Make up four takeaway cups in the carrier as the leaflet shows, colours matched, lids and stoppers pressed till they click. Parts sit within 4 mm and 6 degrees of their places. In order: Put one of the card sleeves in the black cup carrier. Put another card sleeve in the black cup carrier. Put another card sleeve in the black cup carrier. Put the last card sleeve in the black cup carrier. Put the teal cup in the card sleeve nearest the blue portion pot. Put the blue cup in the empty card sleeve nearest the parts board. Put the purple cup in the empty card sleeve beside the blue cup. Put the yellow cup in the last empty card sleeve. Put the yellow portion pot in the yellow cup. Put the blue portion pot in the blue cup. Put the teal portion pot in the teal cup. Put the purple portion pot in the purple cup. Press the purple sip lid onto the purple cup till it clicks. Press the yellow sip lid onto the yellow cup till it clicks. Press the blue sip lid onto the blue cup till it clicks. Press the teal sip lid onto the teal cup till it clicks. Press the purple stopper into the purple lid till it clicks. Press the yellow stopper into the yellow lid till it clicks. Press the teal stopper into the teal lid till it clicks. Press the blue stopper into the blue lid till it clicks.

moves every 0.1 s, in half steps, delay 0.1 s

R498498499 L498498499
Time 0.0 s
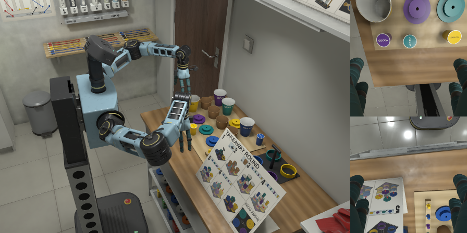C537 R513736522500600500468500595112t519434631i519566631m481566631r481434631e488683450 L516735631500600500533500405112t519566631i519434631m481434631r481566631e445691660

R498494499 L498494499
R498482499e501482503 L498482499e503484499
R497464501e501464503 L497464501e501466498
R497446501e501452503 L496446500e501452498
R496442500e501450503 L496442500e501450498
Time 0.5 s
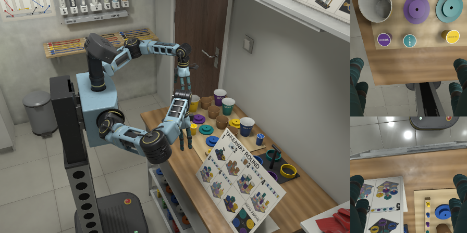C537 R513732522500600500468500595112t519434631i519566631m481566631r481434631e488681450 L516731631500600500532500405112t519566631i519434631m481434631r481566631e446688660

R498446499e502450501 L497444501e504452497
R498446499e502448501 L498446499e504450497
R498448499e502448501 L498448499e503450499
R497446501e502446501 L498448499e503448499
R497452501e504448502 L497454501e503448499
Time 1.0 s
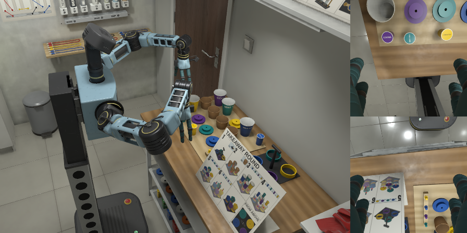C537 R513719522500600500468500595112t519434631i519566631m481566631r481434631e488667450 L516718631500600500532500405112t519566631i519434631m481434631r481566631e446675660

R497466501e504456502 L497466501e502458501
hold
hold
hold
hold
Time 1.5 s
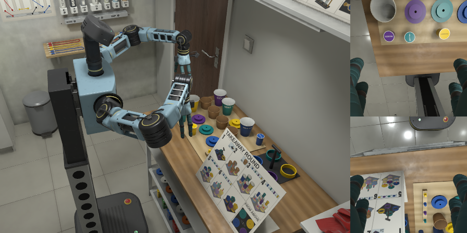C537 R513715522500600500468500595112t519434631i519566631m481566631r481434631e488662450 L516714631500600500533500405112t519566631i519434631m481434631r481566631e445670660

hold
hold
B500499503
B499498509
B498495517
B497493524
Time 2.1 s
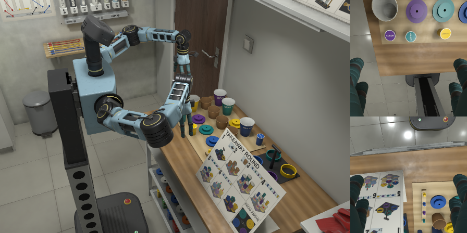C537 R514715523500600500466500594112t519434631i519566631m481566631r481434631e489662450 L514714633500600500534500406112t519566631i519434631m481434631r481566631e444670660

R496498498 B497491532
B496490539
B495488545
B495486551
B495484558
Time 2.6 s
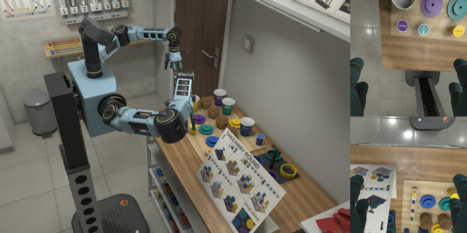C537 R516715533500600500452500588112t519434631i519566631m481566631r481434631e504662458 L500714642500600500548500412112t519566631i519434631m481434631r481566631e426670658

B494482563
B493481568
B493480573
L497498497 B493479577
B493478580
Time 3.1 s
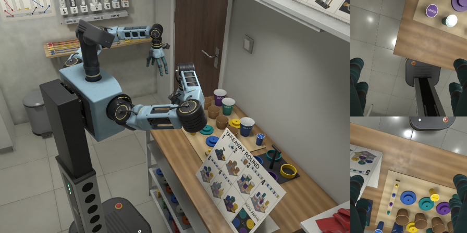C537 R516715548500600500434500575112t519434631i519566631m481566631r481434631e519662470 L477714650500600500566500425112t519566631i519434631m481434631r481566631e404670651

B492477583
B492476585
B492476586
B492476587
B492476588
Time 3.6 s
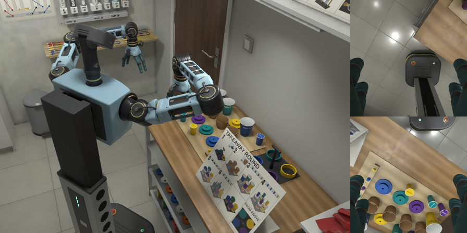C537 R511715568500600500414500551112t519434631i519566631m481566631r481434631e538662494 L443714654500600500586500449112t519566631i519434631m481434631r481566631e373670633

B492475588
B492476586
B492477584
B493477582
B493478580
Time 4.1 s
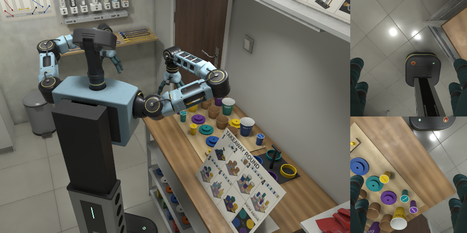C537 R501715587500600500403500522112t519434631i519566631m481566631r481434631e548662524 L409714647500600500597500478112t519566631i519434631m481434631r481566631e349670605

B493479576
B493480571
B494481567
B494483562
B494485556
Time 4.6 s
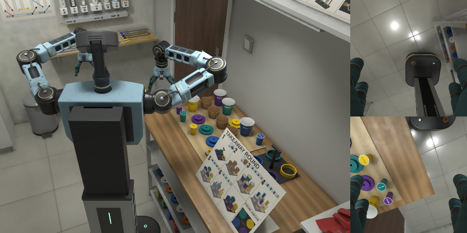C537 R488715599500600500400500496112t519434631i519566631m481566631r481434631e550662552 L384714633500600500600500504112t519566631i519434631m481434631r481566631e336670576

B495487549
B496488543
B496490537
B497492530
B498494522
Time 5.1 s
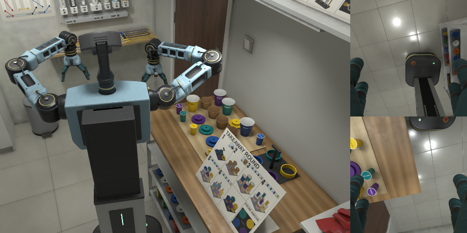C537 R477715605500600500402500479112t519434631i519566631m481566631r481434631e546662571 L369714620500600500598500521112t519566631i519434631m481434631r481566631e332670554

B499496515
hold
hold
hold
hold
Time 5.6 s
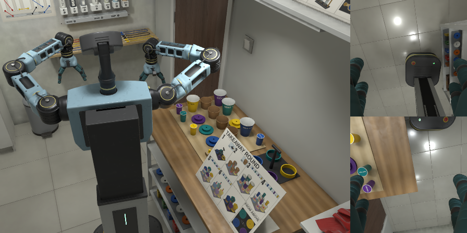C537 R475715606500600500403500476112t519434631i519566631m481566631r481434631e545662574 L367714618500600500597500524112t519566631i519434631m481434631r481566631e332670551

R523510506500504500500t500502500i500498500m500498500r500502500
R547522517500508500500t500504501i500494502m500494502r500506502
R578540530500514500500t500512504i500481505m500481505r500519505
R599548539500518500500t500504501i500494502m500494502r500506502
R612556544501524498500t500509502i500486503m500486503r500514503
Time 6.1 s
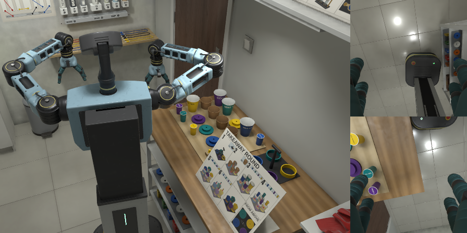C537 R486720610499600499401499483096t519443634i519554635m481554635r481446635e551669569 L367714618500600500597500524112t519566631i519434631m481434631r481566631e332670551

R615558545501526498500t500497499i500503499m500503499r500497499
R615558545503530499500t500505501i500492501m500492501r500508501
R615558547503530499500t500493497i500512496m500512496r500488496
R617558548503532497500
R617560546501534496500
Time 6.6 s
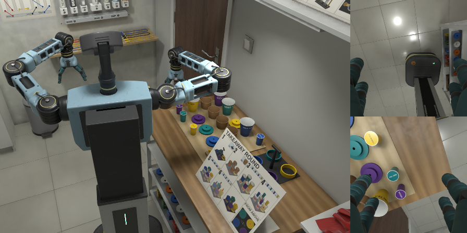C537 R511733621499600499400499504102t519440632i519558633m481558633r481442633e558681560 L367714618500600500597500524112t519566631i519434631m481434631r481566631e332670551

R617560546501534496500t500497499i500505498m500505498
R617558548501534498500
R617558548503532499500
R617556548503532497500
R617556546503532497500
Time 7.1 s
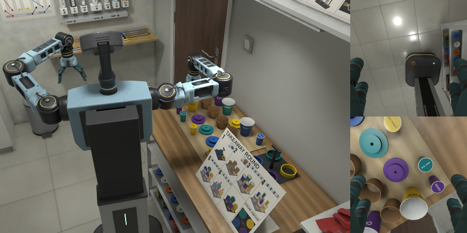C537 R534745630498600499403499526110t519437631i519563631m481563631r481437631e559683558 L367714618500600500597500524112t519566631i519434631m481434631r481566631e332670551

R617556548503530497500
R617558548503528497500
R613560547503524497500
R598570541503520497500
R578582532503514497500
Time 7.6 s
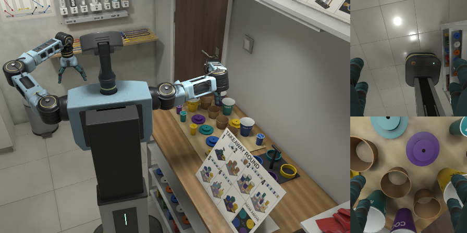C537 R559758640499600499411499545110t519437631i519563631m481563631r481437631e556683565 L367714618500600500597500524112t519566631i519434631m481434631r481566631e332670551

R548580519
R522568510503504497500
R506542502
hold
R498504499
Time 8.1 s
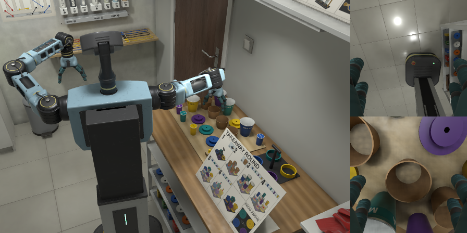C537 R567773644500600500413500550110t519437631i519563631m481563631r481437631e549687575 L367714619500600500597500524112t519566631i519434631m481434631r481566631e331670551

hold
hold
R497522497t500506500i500494500m500494500r500506500
R498542495t500513500i500488500m500488500r500512500
R498550495t500512500i500488500m500488500
R499542496t500512500i500489500m500489500r500511500
